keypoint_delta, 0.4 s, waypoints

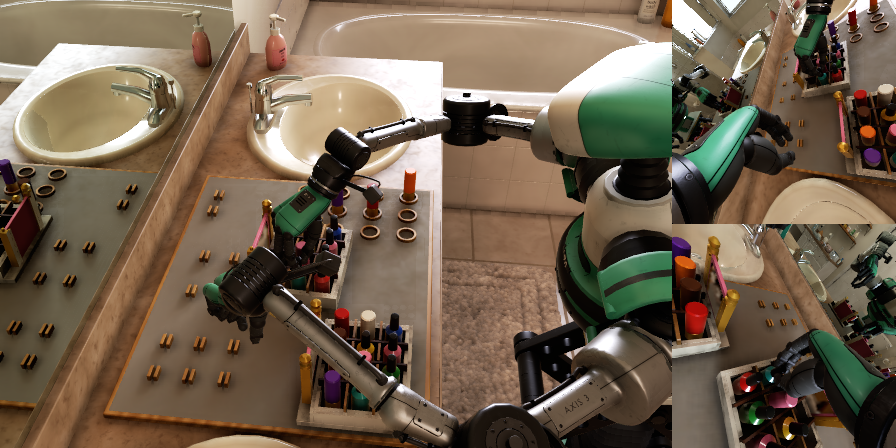R -73 869 950, -7 100 -2, -81 -7 -58, 5, tips 15 35 124, 25 56 126, 7 55 125, -10 43 56, -22 42 51. L -125 768 696, 0 100 1, 39 1 -92, 14, tips 15 -32 124, 24 -61 125, 6 -61 126, -10 -40 66, -21 -40 59. Base. Camera 972, 0 64 77, 100 1 0

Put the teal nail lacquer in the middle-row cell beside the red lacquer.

R499503500505501503497501498t500499500i500501500m500501500r500500500l501499501 L500500500499500504502500496t500500500i500500500m500500500r500500499l500500499 B500500500
